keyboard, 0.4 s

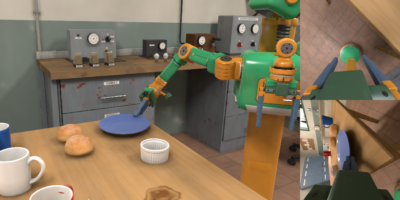R -48 389 1129, -44 47 -77, 23 88 41, 3. L 380 294 797, 0 100 0, -96 0 28, 80. Camera 417, 1 27 96, 100 -2 0

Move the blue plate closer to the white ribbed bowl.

R> d6 r31 s12 k2 j1 x3
